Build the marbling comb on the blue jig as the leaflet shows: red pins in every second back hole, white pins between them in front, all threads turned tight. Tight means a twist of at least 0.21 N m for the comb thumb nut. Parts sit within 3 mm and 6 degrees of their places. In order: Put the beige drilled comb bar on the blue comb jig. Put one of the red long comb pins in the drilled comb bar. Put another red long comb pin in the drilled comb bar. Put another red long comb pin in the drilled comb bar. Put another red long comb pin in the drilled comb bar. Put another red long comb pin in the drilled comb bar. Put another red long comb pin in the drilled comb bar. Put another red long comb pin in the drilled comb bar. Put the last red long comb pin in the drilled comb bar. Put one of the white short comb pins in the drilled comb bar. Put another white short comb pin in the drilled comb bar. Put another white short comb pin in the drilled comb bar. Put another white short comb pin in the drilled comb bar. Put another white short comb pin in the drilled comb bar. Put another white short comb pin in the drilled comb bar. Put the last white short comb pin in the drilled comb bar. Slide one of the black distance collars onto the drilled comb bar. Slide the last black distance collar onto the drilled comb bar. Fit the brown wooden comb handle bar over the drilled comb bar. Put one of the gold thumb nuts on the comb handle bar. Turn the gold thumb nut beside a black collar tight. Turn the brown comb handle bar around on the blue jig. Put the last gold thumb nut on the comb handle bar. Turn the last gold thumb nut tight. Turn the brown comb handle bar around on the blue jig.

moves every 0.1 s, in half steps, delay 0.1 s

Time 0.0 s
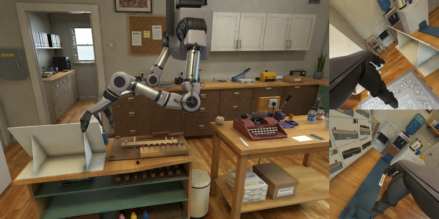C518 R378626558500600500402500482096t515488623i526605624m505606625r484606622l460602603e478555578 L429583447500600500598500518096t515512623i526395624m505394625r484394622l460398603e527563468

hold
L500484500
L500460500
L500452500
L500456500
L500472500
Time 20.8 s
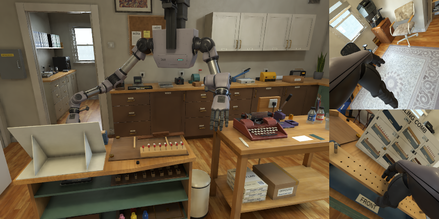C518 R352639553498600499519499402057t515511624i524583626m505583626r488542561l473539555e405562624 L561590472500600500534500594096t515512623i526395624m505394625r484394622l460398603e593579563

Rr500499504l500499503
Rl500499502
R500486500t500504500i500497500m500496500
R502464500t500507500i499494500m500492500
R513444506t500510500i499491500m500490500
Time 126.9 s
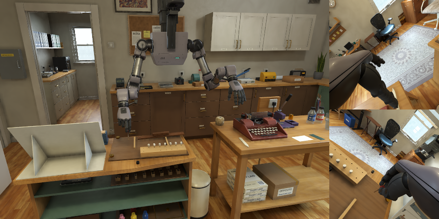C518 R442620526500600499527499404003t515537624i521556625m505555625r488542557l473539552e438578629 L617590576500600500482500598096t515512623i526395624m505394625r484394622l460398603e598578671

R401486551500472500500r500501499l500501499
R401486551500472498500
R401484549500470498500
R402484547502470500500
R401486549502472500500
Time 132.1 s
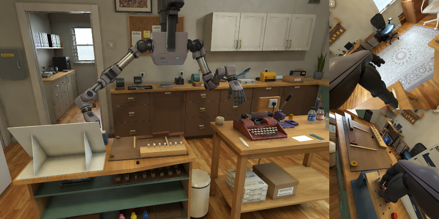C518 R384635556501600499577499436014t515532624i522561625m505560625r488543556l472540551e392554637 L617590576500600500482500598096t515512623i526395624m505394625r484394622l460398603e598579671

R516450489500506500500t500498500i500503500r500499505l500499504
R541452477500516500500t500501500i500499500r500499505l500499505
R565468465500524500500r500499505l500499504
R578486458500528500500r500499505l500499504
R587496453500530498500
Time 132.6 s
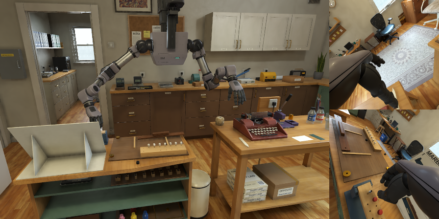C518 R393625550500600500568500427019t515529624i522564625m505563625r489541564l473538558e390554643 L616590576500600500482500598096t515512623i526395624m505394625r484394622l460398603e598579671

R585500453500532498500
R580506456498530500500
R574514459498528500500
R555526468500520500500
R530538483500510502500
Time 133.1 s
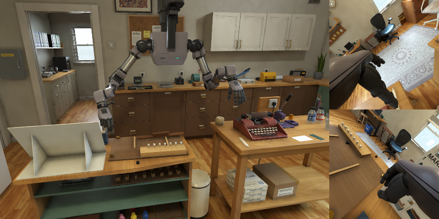C518 R413626540501600499547499412018t515530624i522563625m505563625r489540566l473538559e405567640 L617590576500600500482500598096t515512623i526395624m505394625r484394622l460398603e598579671

R511534494500504502500
hold
R500502500
hold
hold
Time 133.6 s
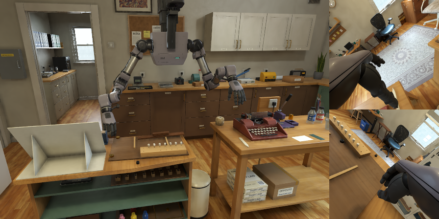C518 R417632537500600500543500410018t515530624i522563625m505563625r489540566l473538559e412571638 L617590576500600500482500598096t515512623i526395624m505394625r484394622l460398603e598579671

B497500506
B489501522
B479501539
B473501550
B474501548
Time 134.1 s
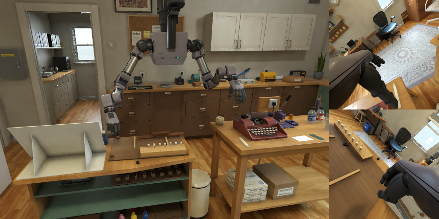C518 R425631536500600500549500413018t515530624i522563625m505563625r489540566l473538559e414571637 L622590587500600500476500597096t515512623i526395624m505394625r484394622l460398603e598579681

B480500537
B490500518
hold
hold
hold
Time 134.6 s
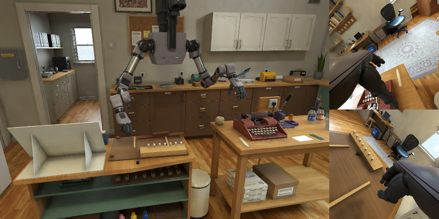C518 R440632537500600500558500418018t515530624i522563625m505563625r489540566l473538559e418571635 L630590609500600500465500594096t515512623i526395624m505394625r484394622l460398603e596578699

hold
hold
hold
R515474495500506500500
R536454488500512500500
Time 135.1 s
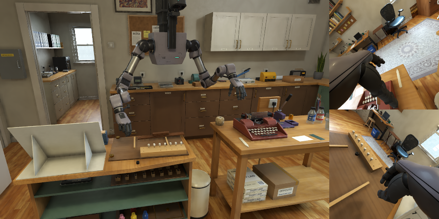C518 R439632537500600500558500418018t515530624i522563625m505563625r489540566l473538559e418571635 L630590608500600500466500594096t515512623i526395624m505394625r484394622l460398603e596579698

R567470474500522500500
R592496466500532500500
R607510464500538500500
R607514462500538500500
R594522466500532502500
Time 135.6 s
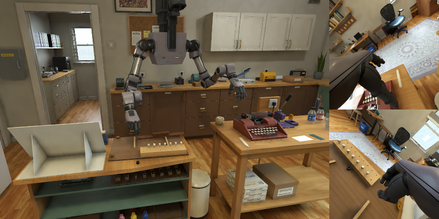C518 R458627530501600500537500407018t515530624i522563625m505563625r489540566l473538559e437578632 L630590608500600500465500594096t515512623i526395624m505394625r484394622l460398603e596579698

R580532470500526502500
R552542483500516502500
R523546494500508500500
R504534499
R500514500
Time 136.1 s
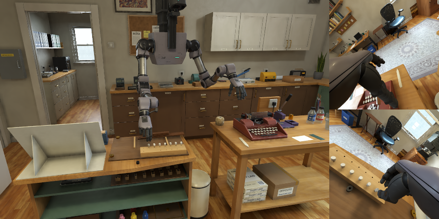C518 R475635524500600501518501402018t515530624i522563625m505563625r489540566l473538559e459578627 L630590608500600500465500594096t515512623i526395624m505394625r484394622l460398603e596579698

R500504500498500500500
hold
hold
hold
hold
hold
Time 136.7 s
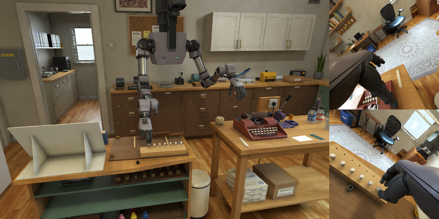C518 R475637524500600500518500402018t515530624i522563625m505563625r489540566l473538559e459578627 L630590608500600500465500594096t515512623i526395624m505394625r484394622l460398603e596579699

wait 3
R500514498
R500526498i500499500m500499500
R500528498t500503500i500495500m500496500
R500522500
R500514500t500503500i500495500m500495500
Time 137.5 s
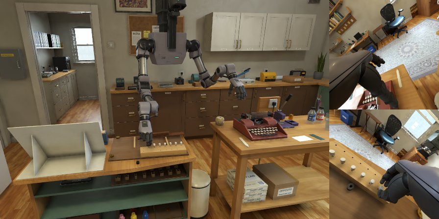C518 R475642523500600500518500402015t515531624i522561625m505561625r489540566l473538559e460577626 L630590608500600500465500594096t515512623i526395624m505394625r484394622l460398603e596579698

Rt500503501i500495500m500495500
Ri500495500m500495500
Rt500504500i499495500m500495500
Rt500502500i500499500m500499500
Rt500506498i500497499m500498499r500500499
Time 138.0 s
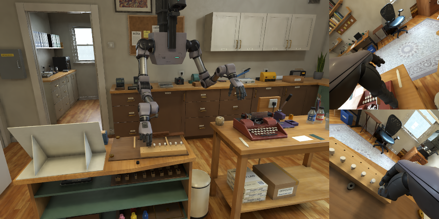C518 R475643523500600500518500402006t515534625i521555626m505555626r489540566l473538559e460577625 L630590608500600500465500594096t515512623i526395624m505394625r484394622l460398603e596579698

Rt501511496i500495497m500496497r500500497l500500498
Rt501514495i499493497m500494496
R500486500t501512496r500500497l500500497
R500458500m500494497r500500497
R492434503500504502500l500500498
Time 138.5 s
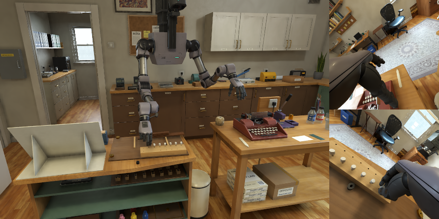C518 R475641524500600500518500402004t515536624i521555625m505555625r489540562l473538557e460577626 L630590608500600500465500594096t515512623i526395624m505394625r484394622l460398603e596579698

R477422508500512502500r500500497l500500498
R460432515500522500500
R441458522500530500500r500501497l500501498
R429476526500536500500
R427486527502538500500r500501498l500501498
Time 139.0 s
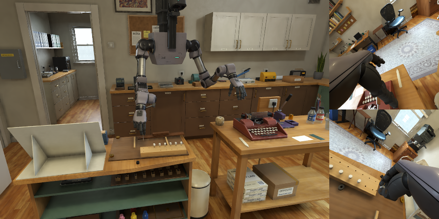C518 R465625527499600500500500400004t515536624i521554625m505555625r488541558l473538554e453580631 L630590608500600500466500594096t515512623i526395624m505394625r484394622l460398603e596578699

R425486527502538500500
R425486527500538500500
R426486529500538500500r500501499l500501498
R430486528500538500500
R427486527500538502500
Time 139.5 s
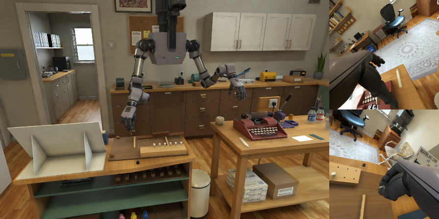C518 R445622535500600500465500406004t515536624i521554625m505555625r488542556l472540551e441581638 L630590608500600500466500594096t515512623i526395624m505394625r484394622l460398603e596578699

R425486527500538502500
R425486527500538500500
R427486527500538500500
R426486529500538500500
R428486528502538500500
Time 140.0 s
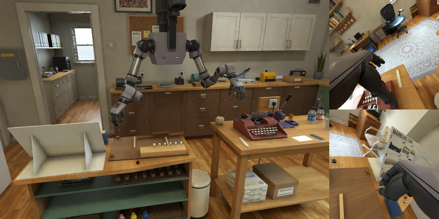C518 R425618542500600499434499425004t515536624i521554625m505555625r488542556l472540551e428578642 L630590608500600500466500594096t515512623i526395624m505394625r484394622l460398603e596578699

R427486527502538502500
R425486527500540502500
R426486529500538500500
R426486529500538500500
R425484527502538500500
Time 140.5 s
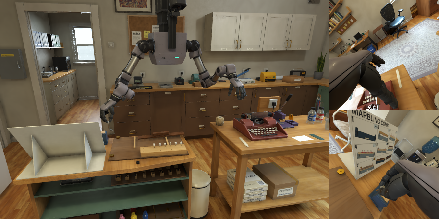C518 R406614550500600499412500452004t515536624i521554625m505555625r488542556l472540551e413572643 L630590608500600500466500594096t515512623i526395624m505394625r484394622l460398603e596578699

R427486527502538500500
R425486527500538502500
R428490528500538502500
R433506526500536500500
R443528522502530500500
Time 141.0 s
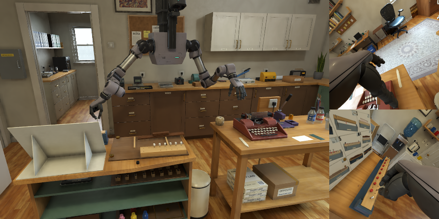C518 R386611557500600499401499486004t515536624i521554625m505555625r488542556l472540551e399560643 L630590608500600500466500594096t515512623i526395624m505394625r484394622l460398603e596578699

R460544517502520500500
R479552508500512500500
R492544503
R500526500
R500512500
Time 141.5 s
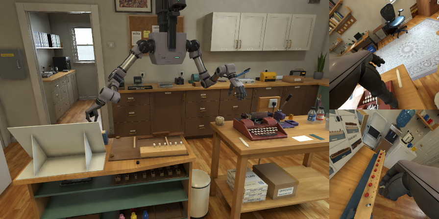C518 R378622560500600500400500500004t515536624i521554625m505555625r488542556l472540551e401562642 L630590608500600500465500594096t515512623i526395624m505394625r484394622l460398603e596579698

R500508498
R500506500
R500504500
hold
hold
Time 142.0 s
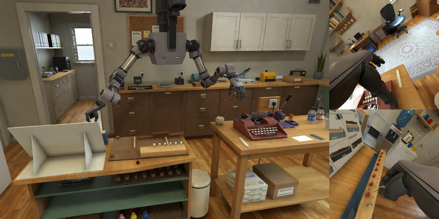C518 R378624560500600500400500500004t515536624i521554625m505555625r488542556l472540551e403563642 L630590608500600500465500594096t515512623i526395624m505394625r484394622l460398603e596579698

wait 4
R500504500
R500506500
R502506500
hold
R500502500
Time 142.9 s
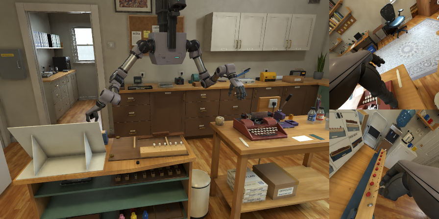C518 R379625560500600500400500500004t515536624i521554625m505555625r488542556l472540551e403564642 L630590608500600500465500594096t515512623i526395624m505394625r484394622l460398603e596579699

R500504500
R500506502
R500508500
hold
hold
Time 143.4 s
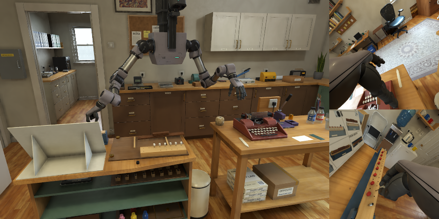C518 R378626560500600500400500500004t515536624i521554625m505555625r488542556l472540551e404565642 L630590608500600500465500594096t515512623i526395624m505394625r484394622l460398603e596579698

hold
R498520500502500498500
R498540498503500493500
R498544498503500493500
R496534499503500495500t500508497i500495498m500496498
